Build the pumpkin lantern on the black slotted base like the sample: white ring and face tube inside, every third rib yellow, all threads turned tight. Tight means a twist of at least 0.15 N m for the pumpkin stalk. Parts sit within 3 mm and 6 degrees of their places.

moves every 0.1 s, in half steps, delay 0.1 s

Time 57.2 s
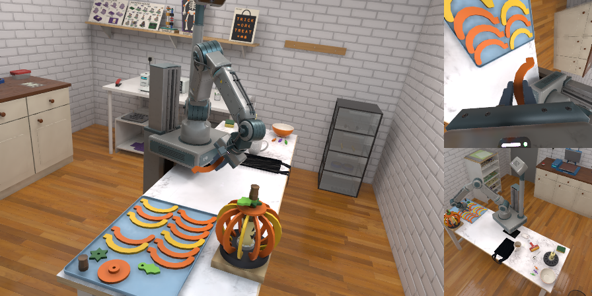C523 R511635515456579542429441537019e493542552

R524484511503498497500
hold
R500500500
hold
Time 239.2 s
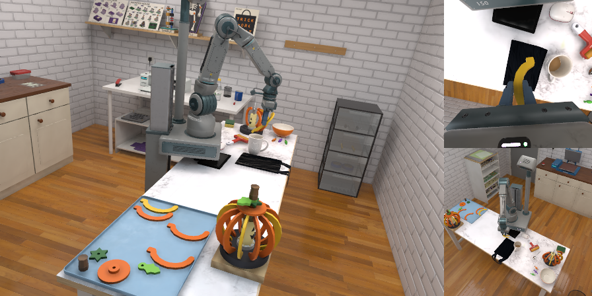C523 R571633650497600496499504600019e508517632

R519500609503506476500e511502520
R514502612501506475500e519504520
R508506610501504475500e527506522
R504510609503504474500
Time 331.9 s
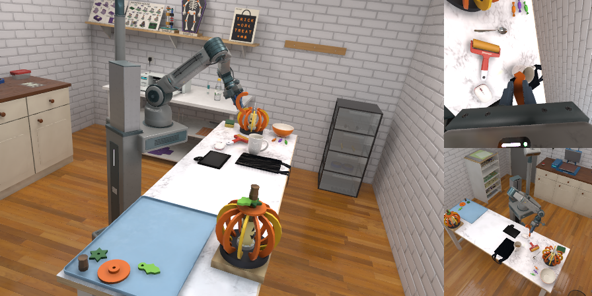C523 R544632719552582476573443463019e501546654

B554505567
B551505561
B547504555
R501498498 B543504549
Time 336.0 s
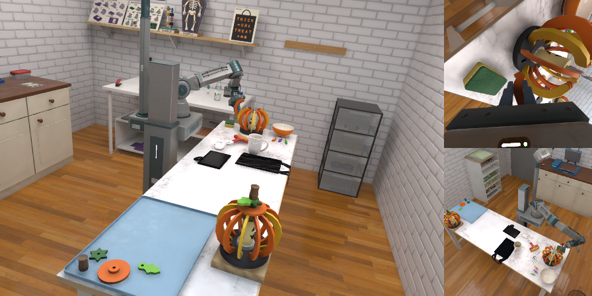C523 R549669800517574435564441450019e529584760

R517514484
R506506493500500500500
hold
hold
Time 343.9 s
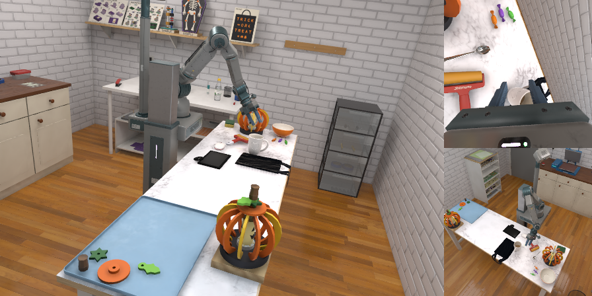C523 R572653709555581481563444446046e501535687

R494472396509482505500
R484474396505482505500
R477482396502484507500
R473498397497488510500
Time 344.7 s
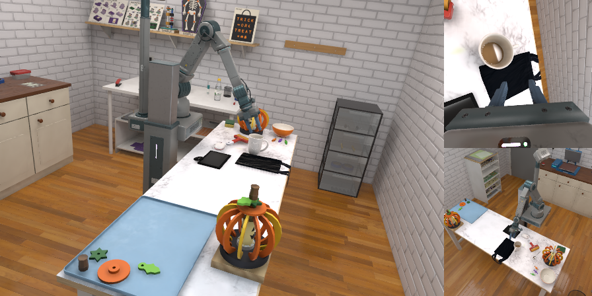C523 R564651663546588487579453461046e488527689

R481528389485492525500e571532522
R484520394492486527500e570538516
R478512400502484530500
R470506406508482531500
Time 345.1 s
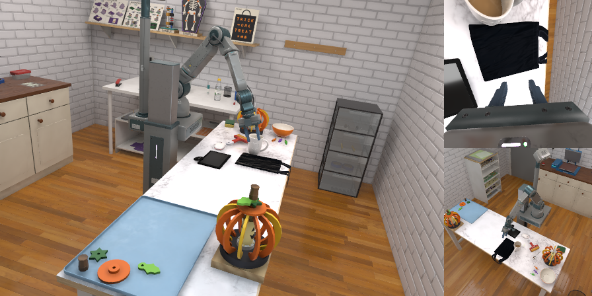C523 R560656641531594483590466472046e501533693

R467502412510480532500
R469500419509476527500
R471500425509472521500
R469500433507468519500
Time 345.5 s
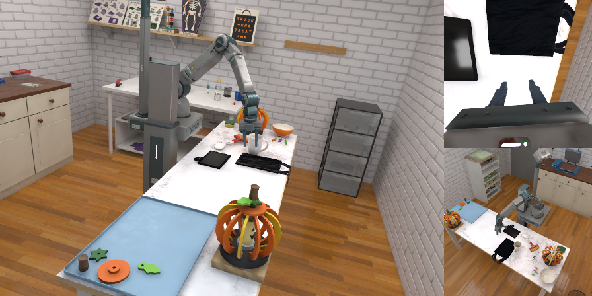C523 R554656622511599493598488486046e510542686

R468498443506468516500
R473496457504472514500
R478496469504476509500
R488498482503484505500
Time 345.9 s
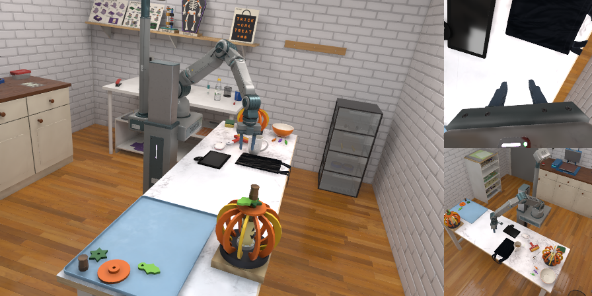C523 R547656610501600499600499508046e512548676

R495500495
hold
hold
hold
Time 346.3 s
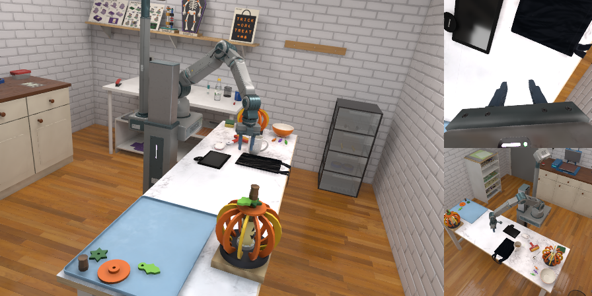C523 R546656609500600500599500513046e511550674

hold
B496500498
B488500495
B480500491
B473500488
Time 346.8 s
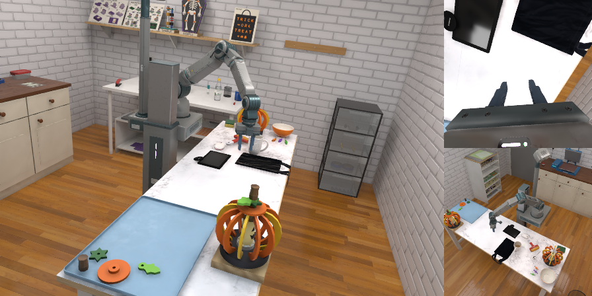C523 R546656607500600500599500513046e511549672

B466500485
B459501482
B453501479
R499500498 B447501478
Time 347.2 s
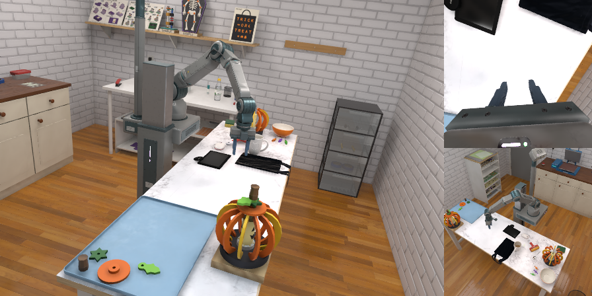C523 R537656589500600500600500508046e505549656

B442501477
R499500498 B438502473
B434502471
B431502472
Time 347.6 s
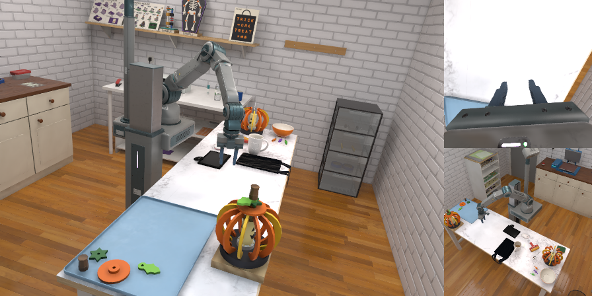C523 R521656559500600500600500501046e494550628

B430502472
B429502470
B429502470
B429502471
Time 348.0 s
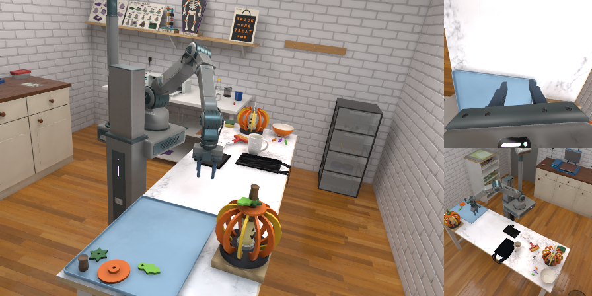C523 R499656524500600500600500492046e478550595

B430502470
B432502471
B436502473
B440502475
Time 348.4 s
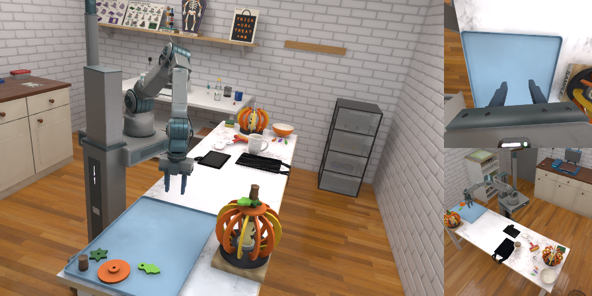C523 R473656490500600501599500483046e459550563

B445501478
B450501480
B455501482
R501500502 B462501483
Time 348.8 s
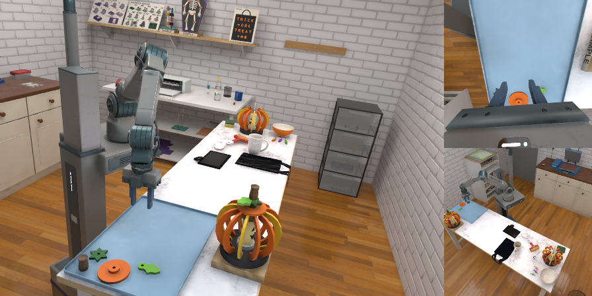C523 R450656466500600501597500476046e442550540

B469501488
B476501491
B484500494
B492500497
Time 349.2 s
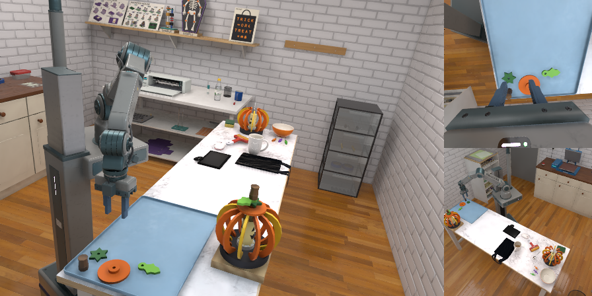C523 R436656452500600501596500472046e431550526

hold
hold
hold
hold
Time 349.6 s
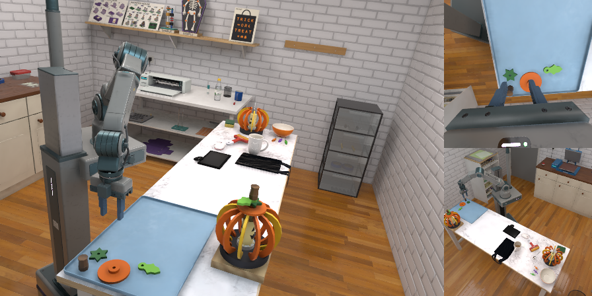C523 R435656451500600500596500472046e429550525

R508518479 B500500500
R516538457
R524560438
R525572432
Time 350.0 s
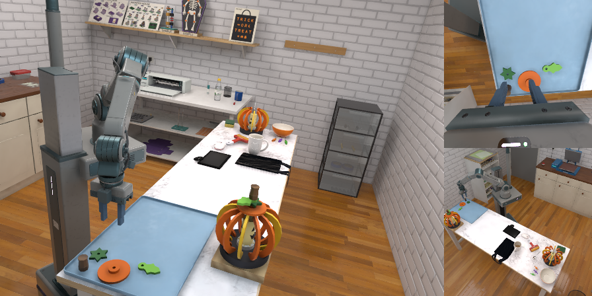C523 R436660446500600501596500472046e431555521

R522584438
R519588449
R511576470
R503554488
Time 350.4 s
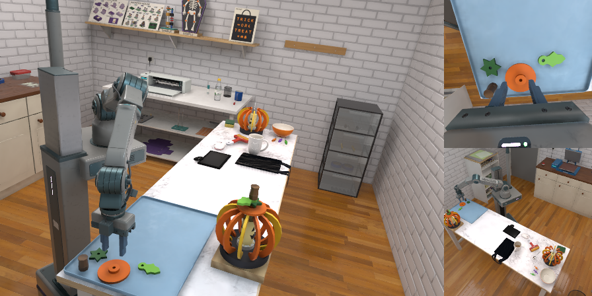C523 R441677433500600501596501471046e433574509

R501528498
hold
hold
hold
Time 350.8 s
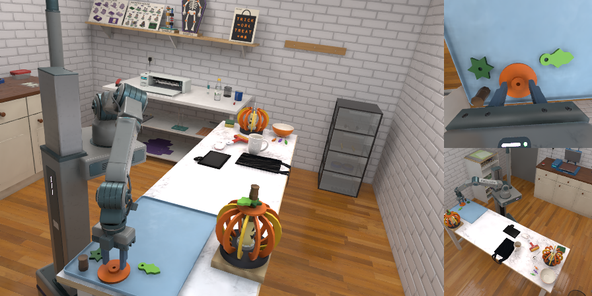C523 R442684432500600501596500471046e433580507

hold
R498502499
R499506498
R499508498
R499508498
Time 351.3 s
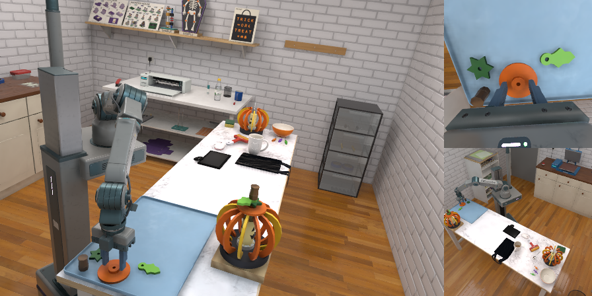C523 R441685432500600500596500471046e433581506

R499508498
R500510500
R500510500
R500508500
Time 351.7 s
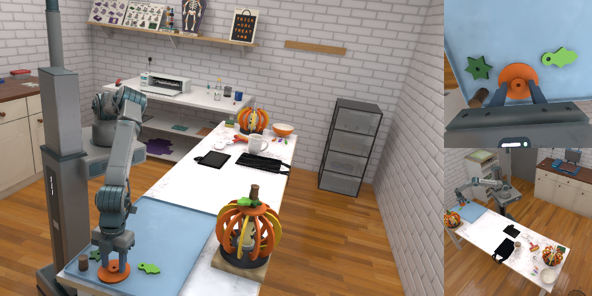C523 R441687431500600501596500471046e433582506

R500508500
R500508500
R500508500
R500500500
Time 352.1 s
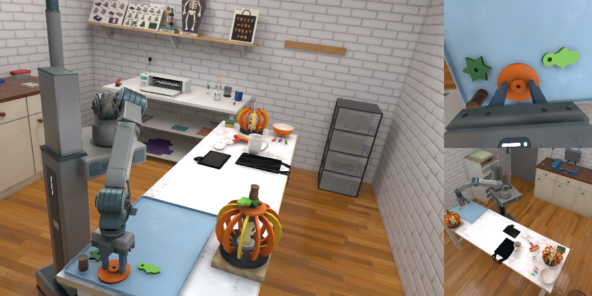C523 R441688431500600500596500471046e433583505

hold
hold
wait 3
R500500500498500499460
R500500500498502499460
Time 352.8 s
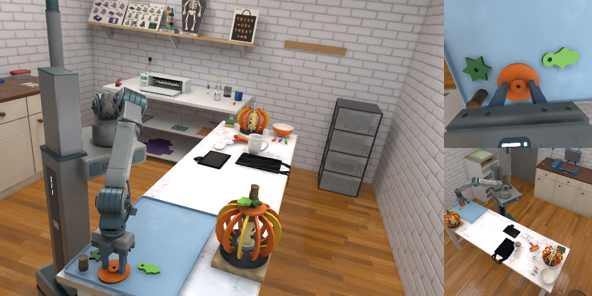C523 R441688431500600501596500471046e433583505

R500500500500500500460
R500500500500500500490
R500500500500500500490
R500500500500500500490
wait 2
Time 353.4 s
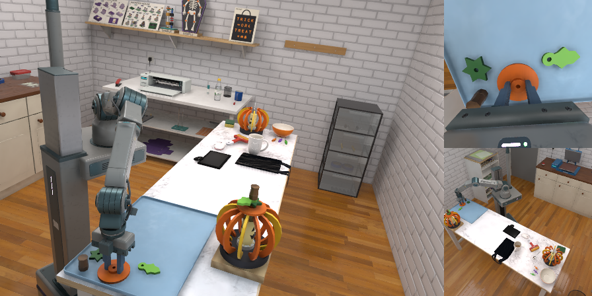C523 R441688431500600500596500471031e433583506

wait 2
R499478502
R501458504500502500500
R510448517498512501500
R519450535495524503500
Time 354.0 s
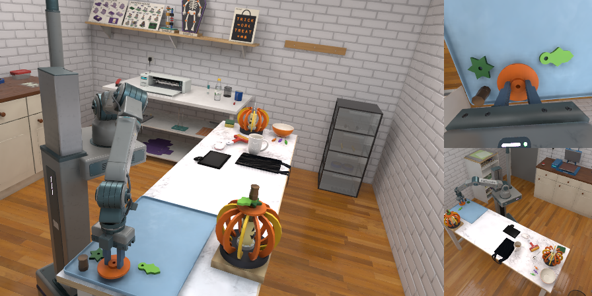C523 R441683432500600500595500469031e433580507

R527452560492530500500
R528454578488530497500
R528462593485524494500
R528470601484518491500
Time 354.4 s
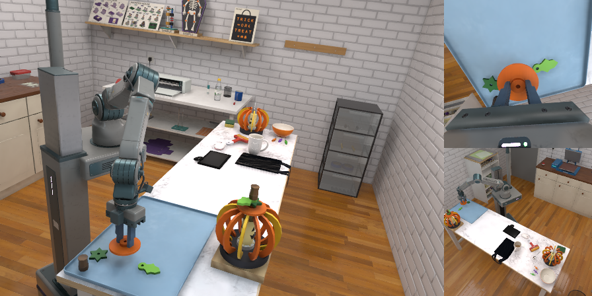C523 R447673446500600492587496450031e440565519

R526476605485516494500
R526478605487516496500
R526484605488514499500
R524490607489514501500
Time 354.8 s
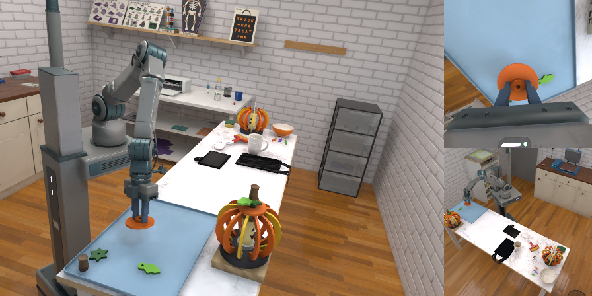C523 R453668468503598480580485441031e443548538

R523496608493512502500
R525500611495512505500
R525502611496512505500
R527502611500510506500
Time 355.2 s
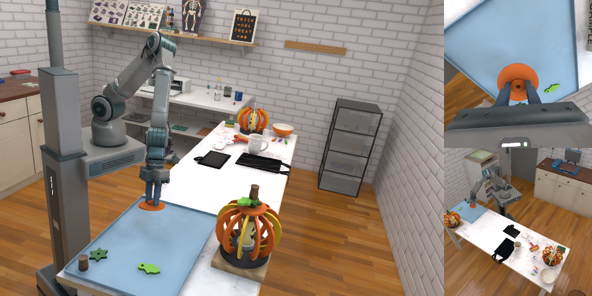C523 R457667492498597474574484435031e448541558

R527502610502510507500
R527500610502510507500
R527498611503508505500
R526496613505508505500
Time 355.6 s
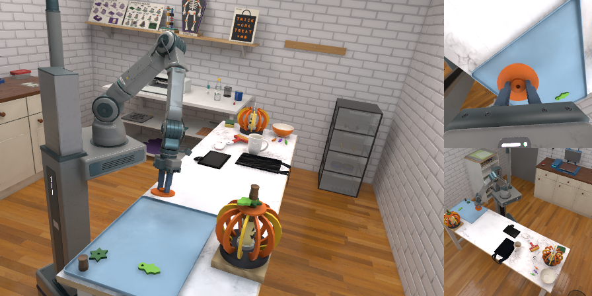C523 R463666516492596475570487429031e454541581

R526496613507508506500e493504598
R524494613507506506500
R520492612507506506500
R516490615507508504500
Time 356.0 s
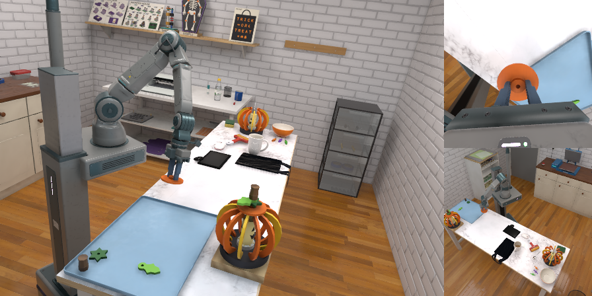C523 R468665540487597479566493425031e453542603

R513488616507508504500
R509486615509506505500
R505486616509504505500
R501484615507504504500
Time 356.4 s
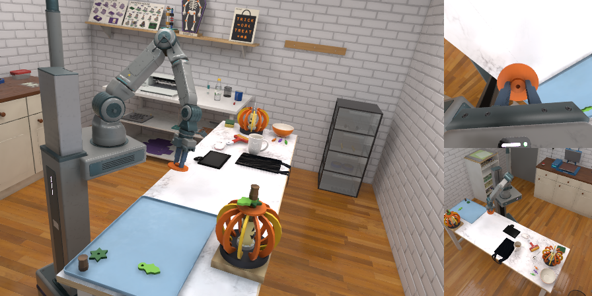C523 R470662565482597484562499422031e445541620

R497482613508504502500
R495482613508504500500
R491480612508504500500
R487478613508502500500
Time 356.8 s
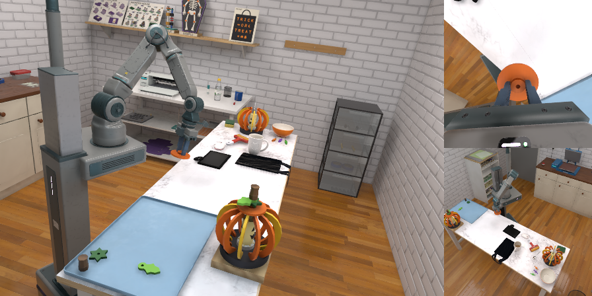C523 R469658589480598489560503420031e432539631

R483478614508502500500
R481478613509502498500
R479476611509500498500
R475474609509500498500
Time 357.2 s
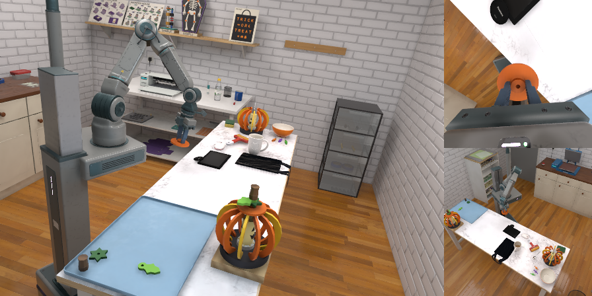C523 R465653613481598495559507420031e418535636

R473474609509500498500
R473472609507500498500
R474472607507500498500
R472470606507500498500
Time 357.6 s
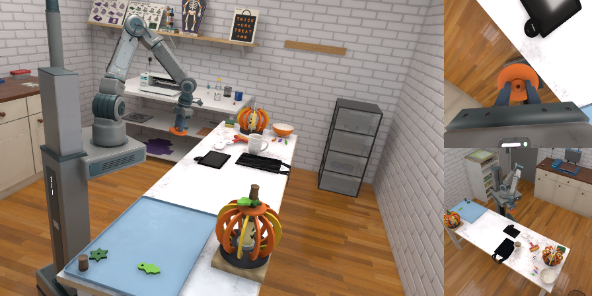C523 R459648637483599499559510420031e405532636

R470468606505500497500
R470468606505498495500
R470466606505498495500
R471464604e460508516
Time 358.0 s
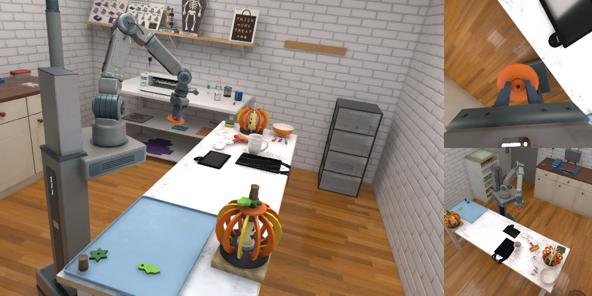C523 R453641660486599503560511421031e394531637

R469462601503498497500e462512518
R469462601504498495500
R470460600502498494500
R470460600499498496500
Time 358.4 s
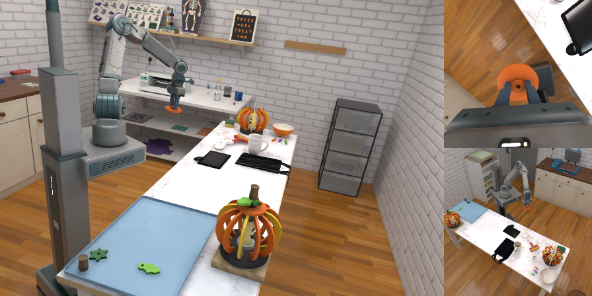C523 R446633682489599504562510422031e386533640

R467460601500496494500
R467458597500496492500
R468454593498496491500
R469456587496496491500
